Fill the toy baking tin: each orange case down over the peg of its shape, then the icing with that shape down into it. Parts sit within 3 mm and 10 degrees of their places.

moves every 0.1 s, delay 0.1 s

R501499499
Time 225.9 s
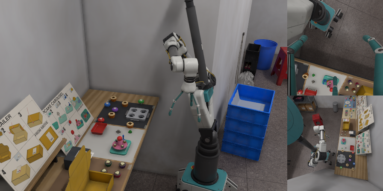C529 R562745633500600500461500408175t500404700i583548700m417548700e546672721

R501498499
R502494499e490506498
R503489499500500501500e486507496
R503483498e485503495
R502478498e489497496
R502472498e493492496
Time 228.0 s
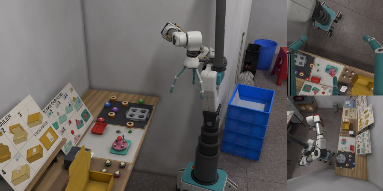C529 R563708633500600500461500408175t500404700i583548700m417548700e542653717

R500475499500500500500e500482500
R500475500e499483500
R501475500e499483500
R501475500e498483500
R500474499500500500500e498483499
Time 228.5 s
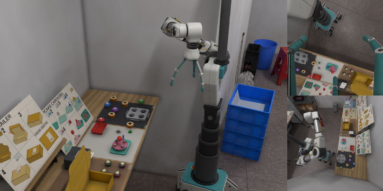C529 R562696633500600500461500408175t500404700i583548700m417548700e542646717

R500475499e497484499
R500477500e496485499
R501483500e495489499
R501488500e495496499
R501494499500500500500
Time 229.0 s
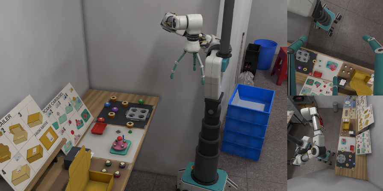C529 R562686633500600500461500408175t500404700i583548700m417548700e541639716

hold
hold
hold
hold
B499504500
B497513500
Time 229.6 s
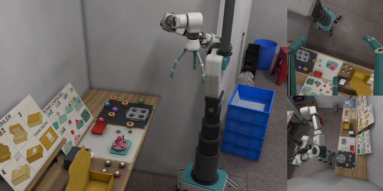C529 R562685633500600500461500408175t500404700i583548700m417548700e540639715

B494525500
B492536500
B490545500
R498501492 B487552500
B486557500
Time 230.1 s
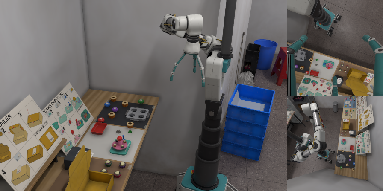C529 R560685619500600500461500408175t500404700i583548700m417548700e538639698

B485560500
B485562500
B485563500
B485561500
B486557500
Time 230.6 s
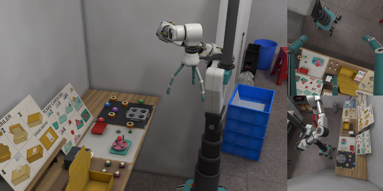C529 R554685584500600500461500408175t500404700i583548700m417548700e532639666

B488552500
B490544500
B491535500
B494525500
B496515500
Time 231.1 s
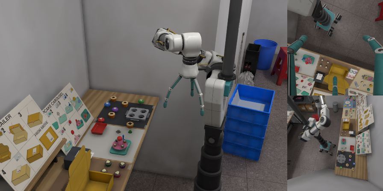C529 R549686556500600501461501408175t500404700i583548700m417548700e527639640

hold
hold
hold
hold
hold
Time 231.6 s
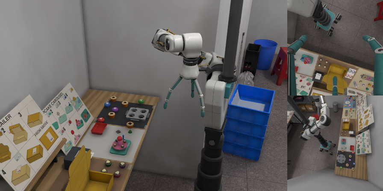C529 R549685555500600500461500408175t500404700i583548700m417548700e527639637

hold
hold
hold
hold
R500501501499503498500t500501500i499499500m501499500e499501505
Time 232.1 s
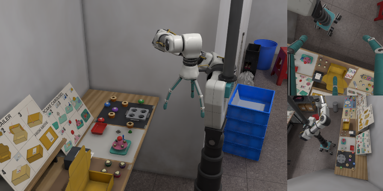C529 R549685553500600500461500408175t500404700i583548700m417548700e527639636

R498502501499505495500t500507500i494497500m506497500e498501511
R496504503498509491500t500512500i490494500m510494500e498500517
R495504504497512488500t500511500i490495500m510495500e497502522
R494505505496515485500t500511500i491495500m509495500e493510524
R493506505496516484500t500511500i491495500m509495500e489520523
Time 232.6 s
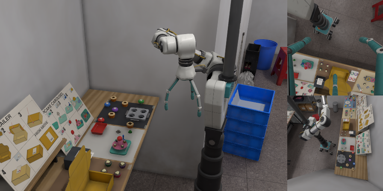C529 R548686554507600498454502411159t500414700i574543700m426543700e526639640

R492506505497516483500t500511500i491494500m509494500e488524522
R491506505497516483500t500511500i491494500m509494500
R491505505498517482500t500511500i491494500m509494500
R491505506498517482500t500511500i490495500m510495500
R490505506499516482500t500511500i490495500m510495500
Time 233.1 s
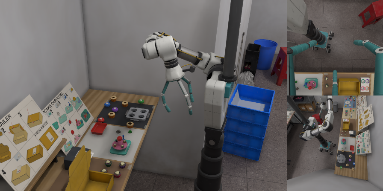C529 R546689556532594488434512426120t500435700i558533700m442533700e522648650

R490505506499516482500t500511500i490495500m510495500
R490505505499515482500t500511500i490494500m510494500
R490504506499515481500t500512500i490494500m510494500
R489504506500515481500t500511500i490494500m510494500
R489504506500515481500t500505499i494496499m506496499
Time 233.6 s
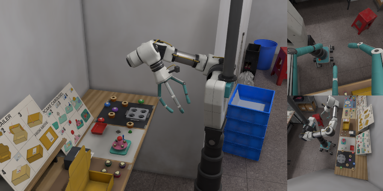C529 R542690558552582476425531442082t500454700i542524700m458524700e518661658

R489504505501515481500t500519496i476486495m524486495
R490504505501514480500t500502500i498499500m502499500e499527520
R489504506501514480500e500527520
R489504506501514480500i510506502m490506502
R489504506501513480500
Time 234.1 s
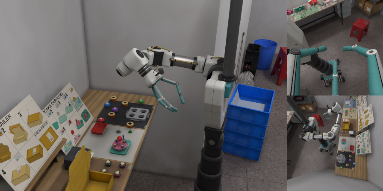C529 R538691560567565464426554459059t500464699i531518699m469518699e517673666

R488504506501513480500t500499500
R489504506501512480500
R488504507501512479500
R489504507501512479500
R488505507502512479500
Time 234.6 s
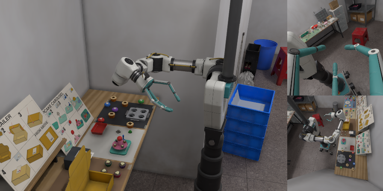C529 R533691563575543451440575473065t500461699i534519699m466519699e518687674

R488504507502511479500
R488504508502511478500e510526518
R488504507502511478500
R488505508502511478500
R488505508502510478500
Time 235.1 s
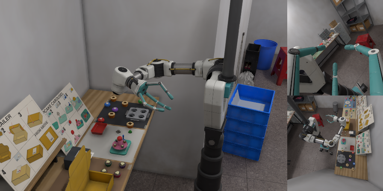C529 R528692566576520438463592485065t500461699i534519699m466519699e522699682

R487505508501509478500
R487504508501509478500
R487504508502509478500
R487504509502509478500e517521518
R487505510502509477500e517520518
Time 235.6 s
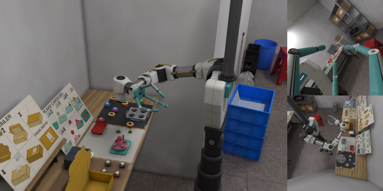C529 R521692569569497428493599490065t500461699i534519699m466519699e528711689

R488505510501508477500e519521518
R487505510501508477500
R487505510501507477500
R486505510501507477500
R487505511501507477500
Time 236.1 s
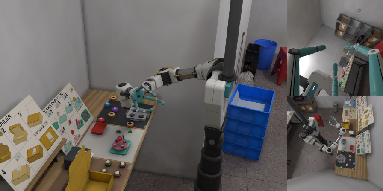C529 R515693573557479420523597491065t500461699i534519699m466519699e536720697

R487505511501507477500
R487505512500506476500
R486505512500506476500e522513517
R486505512500506476500
R486505513500506477500
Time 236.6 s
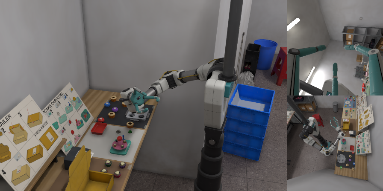C529 R507695579537462415557581488065t500461699i534519699m466519699e545728704

R486505514500506477500
R486505514500505476500
R486506514499505476500
R486506514499505476500
R487507515499505476500
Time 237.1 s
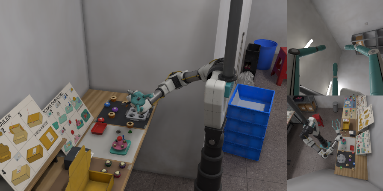C529 R500696585516454413579559483065t500461699i534519699m466519699e555732710

R487507515498504476500e524505515
R487507516498504476500
R486507516498504477500
R486508517498504477500
R486508517497504476500
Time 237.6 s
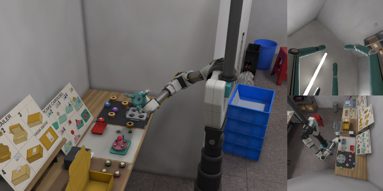C529 R491699593491450414594524476065t500461699i534519699m466520699e565735716

R486509518497504476500
R487509518497504476500
R487510519497504476500
R488511519496504476500
R488511520496504477500e524500510
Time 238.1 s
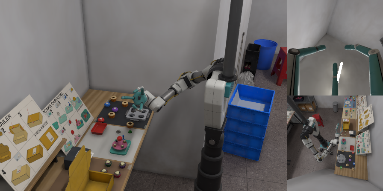C529 R484704602468453417595489470065t500461699i534519699m466520699e576737720

R488512520496504477500
R488512521495503477500
R489514521495503476500
R489515522494503476500
R489515523494504477500
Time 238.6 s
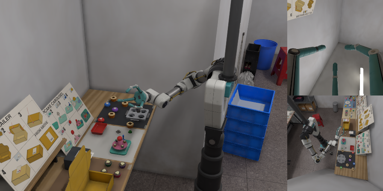C529 R477710611450462422583455468065t500461699i534519699m466520699e585738724

R490516523494504477500
R490517524493504477500
R491518524493504477500
R491518524492504478500
R492519525492505478500
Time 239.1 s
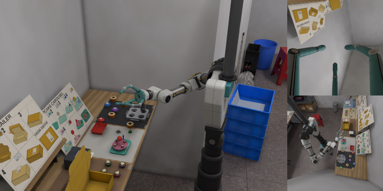C529 R471719623435475428560426470065t500461699i534519699m466520699e595742724

R493519525492505478500
R494520526491505478500
R494521526491506478500
R495522526490506478500
R496522525490507479500e518518483
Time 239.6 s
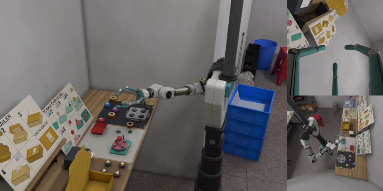C529 R467727634425489435534409477065t500461699i534519699m466520699e604749719

R497520524491507481500e515515485
R498518520492506484500e513513487
R499514516493505487500
R500510511495504491500
hold
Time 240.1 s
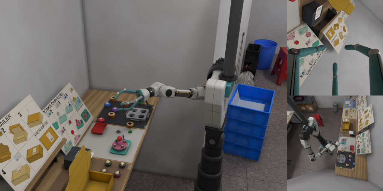C529 R465738646418503443503401490065t500461699i534519699m466520699e610756712

R500502501499501498500
hold
hold
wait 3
R501498497
R501497496
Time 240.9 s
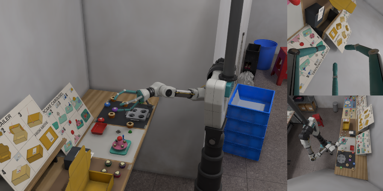C529 R465740648417506444498400492065t500461699i534519699m466520699e611757711

hold
hold
hold
R501500499500500499500
R500503502499501497500
R500507506497503493500
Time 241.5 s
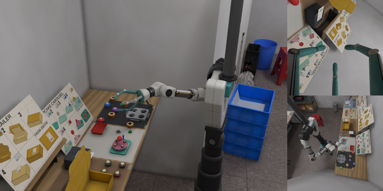C529 R465740647417506444498400492065t500461699i534519699m466520699e611758710

R501512512495505489500
R502517516492507486500
R502520520491509484500
R503523522489510483500
R504523522489511482500
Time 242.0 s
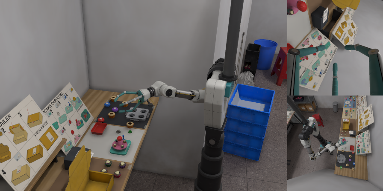C529 R465746653415515450482402502065t500461699i534519699m466520699e613760707

R505524522488512482500
R506524521488512482500
R506525521489513483500
R507524520489513483500
R508525518489514484500
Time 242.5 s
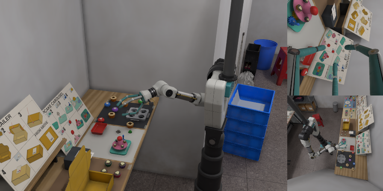C529 R467758664413530460459412523065t500461699i534519699m466520699e616765700

R508524518489515484500
R509525517489515484500
R510525517489515484500
R510525516490516485500
R511525516490516485500
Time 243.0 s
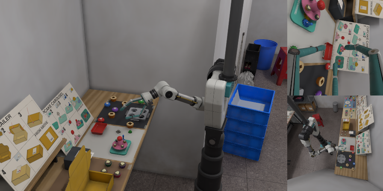C529 R470770673415545472447429547065t500461699i534520699m466520699e618770692

R511525515490517485500
R511525514490517486500
R511525513490517486500
R511523512491516487500
R510520510493514489500
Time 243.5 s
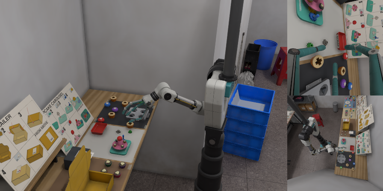C529 R475781680420558483448448568065t500461699i534520699m466520699e617774683

R508515508495511491500
R506510505496508494500
R504505503498505496500
R502502500
hold
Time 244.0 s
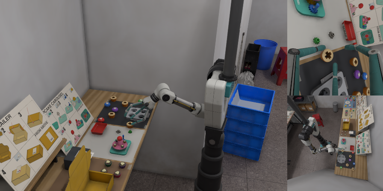C529 R479790685427567490455462581065t500461699i534520699m466520699e615776678

hold
hold
R497504499
R495510499
R494514499
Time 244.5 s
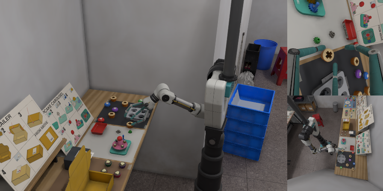C529 R479791685428568491455463582065t500461699i534520699m466520699e615776678

R494513499500500501500
R496511499
R497507499
R498504498
hold
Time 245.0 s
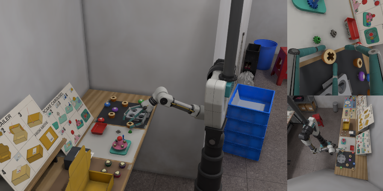C529 R476796685427568491455463582065t500461699i534520699m466520699e615776677

hold
hold
Rt500510500m509495500
hold
hold
Rt500504500m505496500
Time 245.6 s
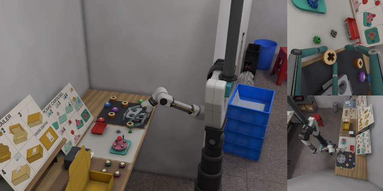C529 R476797685427568491455463582056t500469700i534520699m472517700e614776676

Rt500506499m506494499
Rt500507499m508492499
Rt500508499m509490498
Rt500509498m510488497
Rt500509498m510486495
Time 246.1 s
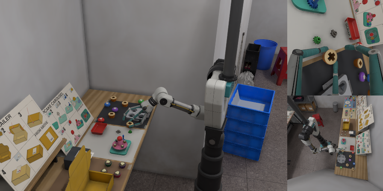C529 R476797685427568491456463582054t500470700i534520699m474517700e614776676

hold
hold
R503492503500503500500
R507486507500506500500
R511482513500511499500
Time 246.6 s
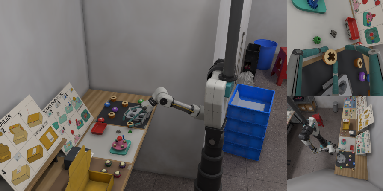C529 R476796685427568492456463582053t500470700i534519699m475516699e614776676

R515483518500516499500
R517485522499520499500
R519488524500522499500
R519491525500523499500
R519493526500523498500
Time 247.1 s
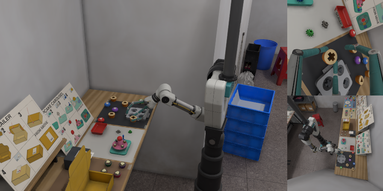C529 R481790693427568505473464589053t500470700i534520699m475516699e615778669

R519495526500523498500
R519497526500523498500
R517501523500521499500
R515504521501519499500
R511508516501515499500
